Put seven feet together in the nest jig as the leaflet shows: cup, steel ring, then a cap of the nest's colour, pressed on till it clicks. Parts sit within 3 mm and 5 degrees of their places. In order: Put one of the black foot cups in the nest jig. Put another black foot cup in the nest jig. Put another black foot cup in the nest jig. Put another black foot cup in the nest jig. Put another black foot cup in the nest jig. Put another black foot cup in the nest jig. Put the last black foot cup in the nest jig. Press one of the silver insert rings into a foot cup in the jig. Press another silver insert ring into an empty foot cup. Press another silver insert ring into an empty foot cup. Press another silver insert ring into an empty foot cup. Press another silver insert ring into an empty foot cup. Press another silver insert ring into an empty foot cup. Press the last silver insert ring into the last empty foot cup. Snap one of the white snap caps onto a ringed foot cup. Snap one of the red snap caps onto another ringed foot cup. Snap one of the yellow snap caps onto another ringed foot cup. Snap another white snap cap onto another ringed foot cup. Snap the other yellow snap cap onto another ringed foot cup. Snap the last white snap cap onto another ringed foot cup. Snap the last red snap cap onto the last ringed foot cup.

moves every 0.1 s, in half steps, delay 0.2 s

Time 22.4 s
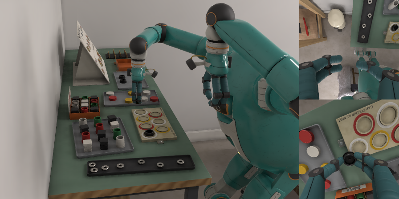C523 R488644589500600500490500401023t500479645i512520647m488520647e506588658 L540592471499600500481499598029t500523629i512478631m488478631e585570423

R525504394
R525510399
R521516408
R515524435e484510434
R509528465
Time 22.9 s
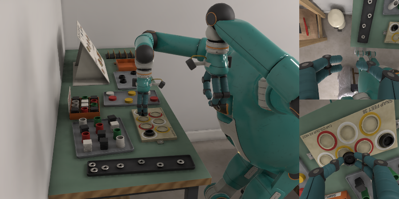C523 R494646561500600500490500401023t500479645i512520647m488520647e495592633 L540592471499600500481499598029t500524629i512478631m488478631e585570423

R503520488
hold
hold
hold
R502500501
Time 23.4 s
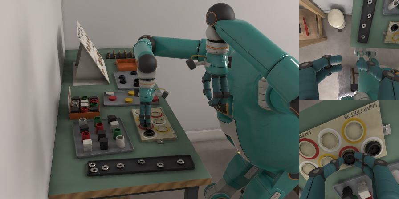C523 R496650554500600500490500401023t500479645i512520647m488520647e494593628 L540592471499600500481499598029t500523629i512478631m488478631e586570423

Rt500514496i500488496m500489497
R502504501t500513496
R501510498
Rt500513496m500490497
Rt500512496i500489497
hold
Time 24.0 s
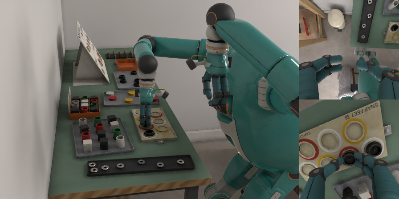C523 R496651554500600500490500401023t500479646i512520647m488520647e494594628 L540592471499600501481499598029t500523629i512478631m488478631e586570423

hold
R499502502t500506498i500495498m500495498
Rt500501500i500500499m500499500
R500500500t500499500i500502500m500502500
Rt500497500i500503500m500503500
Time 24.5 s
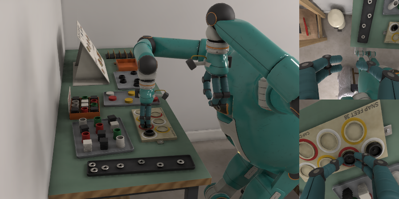C523 R496652554500600500490500401024t500478646i512520647m488520647e494594629 L540592471499600501481499598029t500523629i512478631m488478631e586570423

R500496500t500496500i500504500m500504500
R502492501t500493500i500507500m500508500
R500482507m500506500
R495474518
R487470549
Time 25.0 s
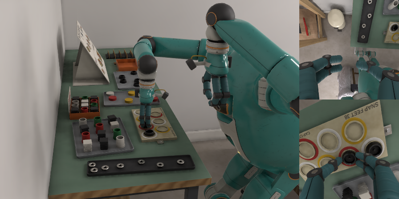C523 R496650554500600500490500401037t500472646i512526647m488527647e494593629 L540592471499600501481499598029t500523629i512478631m488478631e586570423

R478474579500502500500
R475482599501504498500t500500499m500500499
R473492605501504498500
R474498608500504500500e548486594
R474500608500504500500e554482592
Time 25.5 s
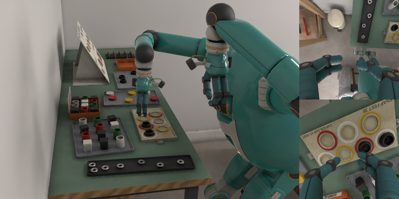C523 R491644572501600500488500401041t500470646i512529647m488529647e501590649 L540592472499600501481499598029t500523629i512478631m488478631e586570423

R474500608500504500500e558484582
R472500606502504501500e559486573
R471500608502504501500e560484564
R471500608e562482558
R474500608500504500500
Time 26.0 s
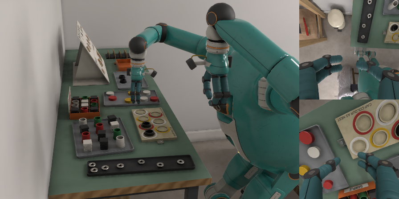C523 R484644601500600500485500401041t500470645i512529647m488529646e517586670 L540592472499600501481499598029t500523629i512478631m488478631e586570423

R474500608500504500500
R474500608502504501500
R472500606502504501500
R472500606500504500500
R474500608500504500500
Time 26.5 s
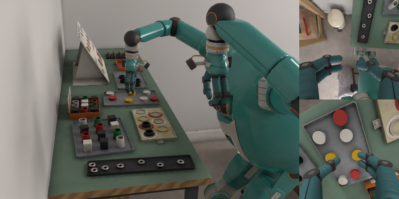C523 R477644630500600500481500402041t500470645i512529647m488529646e532581682 L540592471499600501481499598029t500523629i512478631m488478631e586570423

R474500608502504501500
R474500608502504501500
R474502608502504501500
R472504606502504501500
R473510602
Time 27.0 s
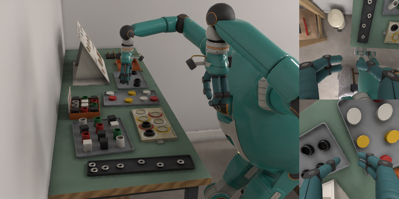C523 R470644658500600500478500402041t500470645i512529647m488529646e540579685 L540592471499600501481499598029t500523629i512478631m488478631e585570423

R477518593502504501500
R484528564
R491532535
R498520513
hold
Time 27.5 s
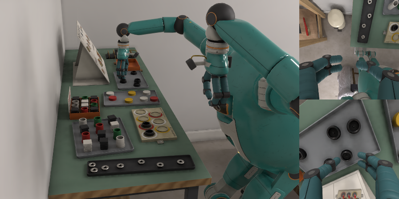C523 R464649681500600500475500403041t500470645i512529647m488529646e538582685 L540592472499600501481499598029t500523629i512478631m488478631e585570423

R500500500
hold
R500502500t500503500i500495499m500496500
R499516497t500511500i500487499m500489500
R501528498t500511500i500488500m500489500
Rt500501500i500499500m500499500
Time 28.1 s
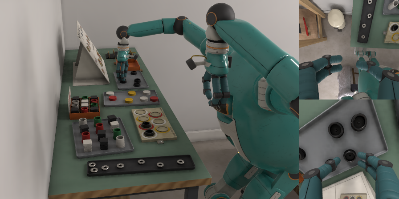C523 R464651682500600500475500403038t500472645i512526646m488527646e538582685 L540592471499600501481499598029t500523629i512478631m488478631e585570423

R500504500t500505499i500497499m500496499
Rt500511496i500493497m500492497
Rt500515494i500489496m500489496
R500498500t500513495
Rt500511496i500490497m500490497
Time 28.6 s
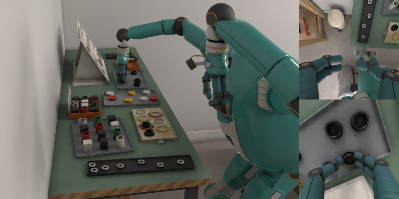C523 R464654682500600500475500403024t500479645i512520646m488521646e538583685 L540592471499600501481499598029t500523629i512478631m488478631e585570423

R500498500t500508498i500492498m500492498
R500496500
R501482496t500509497
R504468486
R511460459
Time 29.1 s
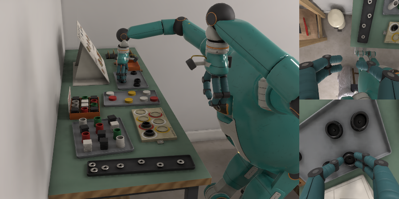C523 R464653682500600500475500403024t500478645i512519646m488521646e538582685 L540592471499600501481499598029t500523629i512478631m488478631e585570423

R518460430
R522472409
R526486400499500497500
R526494397t500511496i500491497m500491497e490494493
R526498397t500512496i500490497
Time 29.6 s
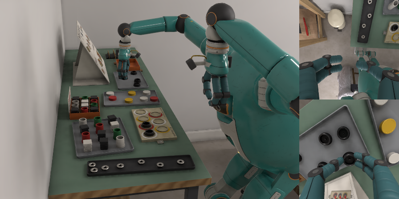C523 R468644665500600501475501403024t500479645i512519646m488521646e540579685 L541592471499600500481499598029t500523629i512478631m488478631e585570423

R525500394
R527502395t500509497i500492497m500493498
R527500395
R527500395
R527500395
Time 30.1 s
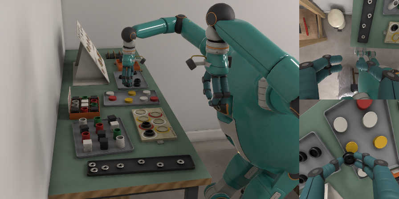C523 R475644638500600501475501403024t500479645i512519646m488520646e533581682 L540592471499600500481499598029t500523629i512478631m488478631e585570423

R527500395e448514466
R527500395e444510458
R527500395
R527500395
R527500395
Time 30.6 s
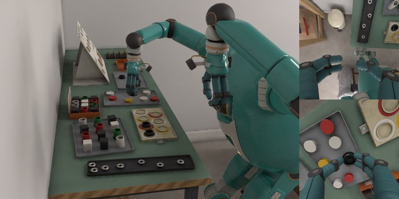C523 R483644610500600501475501403024t500479645i512519646m488520646e518585672 L540592471499600500481499598029t500523629i512478631m488478631e585570423

R527500395498500499500
R527504398
R525512401e450514421
R522518409e457512423
R516524436
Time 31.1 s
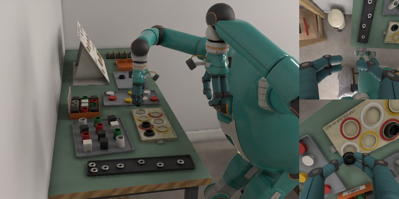C523 R490645582500600501475501403024t500479645i512519646m488520646e503590652 L540592471499600500481499598029t500523629i512478631m488478631e585570423

R509526468
R505520489
R501508498
hold
hold
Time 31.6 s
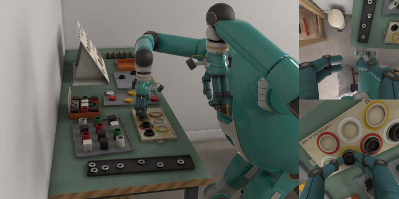C523 R493650570500600500475500403024t500479645i512519646m488520646e499593644 L540592472499600500481499598029t500523629i512478631m488478631e585570423

R500500500
R501502498t500508498i500493498m500494499
R503508499t500507498
R502512501
R500508500i500494498m500495499
hold
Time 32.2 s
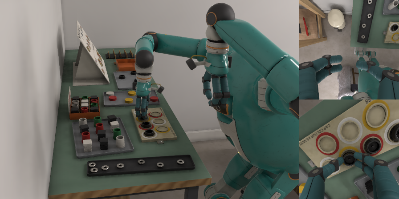C523 R493651570500600500475500403024t500478645i512519646m488520646e499593644 L540592471499600501481499598029t500523629i512478631m488478631e585570423

Rt500507498
hold
Rt500505499i500496499m500496499
R500502500t500502500i500499500m500499500
Rt500499500i500501500m500501500
Rt500498500i500502500m500502500
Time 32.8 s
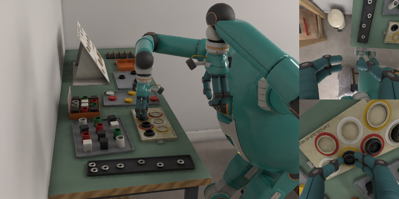C523 R493652570500600500475500403025t500478645i512520646m488521647e499594644 L540592471499600501481499598029t500523629i512478631m488478631e585570423

R500498500t500497500i500503500m500504500
R500496500t500496500i500504500m500505500
R499492502t500495500i500507500m500507500
R497482508m500504500
R495474518
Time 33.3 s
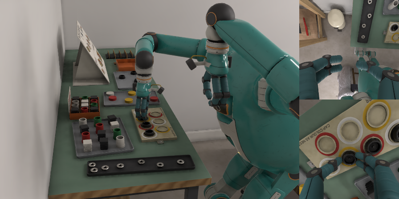C523 R493651570500600500475500403035t500473646i512525647m488526647e499593644 L540592471499600501481499598029t500523629i512478631m488478631e585570423

R488470547
R481472579
R476482600
R473492605500502500500e559476585
R472498606e561478577
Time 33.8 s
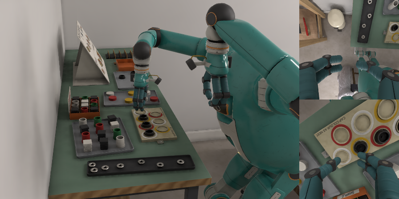C523 R489644585500600500475500403040t500471646i512528647m488528647e506589658 L540592471499600501481499598029t500523629i512478631m488478631e585570423

R472498606
R474502608
R473498609
R474500608502502501500
R474500608
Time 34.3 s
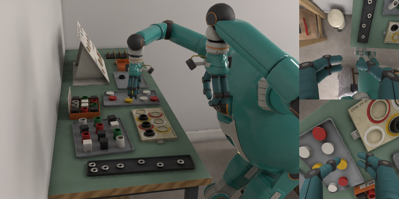C523 R482644614501600500474500403040t500471646i512528647m488528647e523584676 L540592471499600501481499598029t500523629i512478631m488478631e585570423

R474500608
R472500606500502500500
R474500608
R473500609
R474500608501502503500
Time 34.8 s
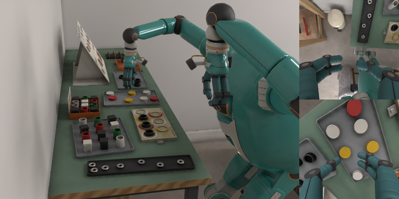C523 R475644643501600500473500404040t500471646i512528647m488528647e537580684 L540592471499600501481499598029t500523629i512478631m488478631e585570423

R474500608
R474500608
R474502608
R474502608503502499500
R473504605
